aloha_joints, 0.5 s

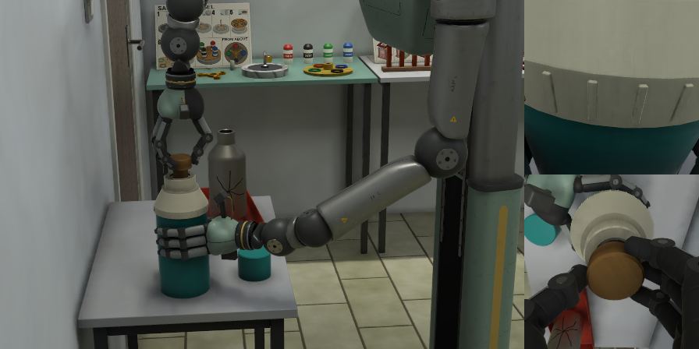R joints 95 3 -112 76 -70 8 165, 565 13 290, 4 0 -100, 100 -3 4, 40, tips 0 -26 144, 23 19 145, 0 31 147, -23 21 145. L joints 0 1 -12 66 -26 18 80, 581 2 125, 80 -60 -9, -60 -80 0, 92, tips 0 56 145, 23 -54 147, 0 -54 146, -23 -55 146. Torso joints 893. Base. Camera 838 1660 801, -25 -92 -31, -96 26 -2
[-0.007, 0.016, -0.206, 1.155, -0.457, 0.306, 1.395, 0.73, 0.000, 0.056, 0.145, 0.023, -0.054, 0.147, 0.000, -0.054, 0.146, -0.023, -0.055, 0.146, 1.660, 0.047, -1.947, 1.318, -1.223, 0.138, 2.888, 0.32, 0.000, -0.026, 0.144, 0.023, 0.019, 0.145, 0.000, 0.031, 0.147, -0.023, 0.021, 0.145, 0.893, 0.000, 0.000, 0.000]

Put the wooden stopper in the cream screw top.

[-0.008, 0.016, -0.205, 1.157, -0.458, 0.302, 1.399, 0.61, 0.000, 0.024, 0.144, 0.023, -0.038, 0.148, 0.000, -0.036, 0.147, -0.023, -0.036, 0.147, 1.640, 0.046, -1.954, 1.310, -1.210, 0.122, 2.883, 0.20, 0.000, 0.001, 0.133, 0.023, 0.008, 0.141, 0.000, 0.004, 0.138, -0.023, 0.007, 0.141, 0.893, 0.000, 0.000, 0.000]
